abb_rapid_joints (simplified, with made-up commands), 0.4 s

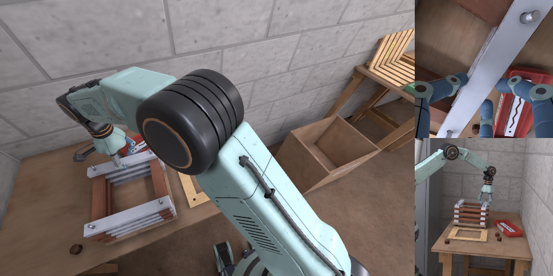R joints -45 37 72 -6 65 39, 409 420 157, -3 0 -100, 99 13 -2, 37, tips 0 -32 147, 19 15 144, -18 15 144. Torso joints 242. Base. Head -13 53. Camera 47 194 681, 59 -13 -80, -22 -98 0
MoveAbsJ [-44.7,37.2,72.4,-6.0,64.8,39.3], v10, fine, tool0;
g_MoveTo 37.2;
Set_thumb [0.0,-32.3,147.1];
Set_index [18.8,15.1,144.2];
Set_middle [-17.9,15.2,144.3];
Set_torso [241.7];
Set_base [0.0,0.0,0.0];
Set_head [-12.5,52.7];

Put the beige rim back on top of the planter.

MoveAbsJ [-44.7,32.2,72.0,-7.0,69.0,40.4], v150, fine, tool0;
g_MoveTo 79.7;
Set_thumb [0.0,-48.3,146.1];
Set_index [40.5,24.4,146.1];
Set_middle [-40.6,24.4,146.3];
Set_base [0.1,0.3,0.0];
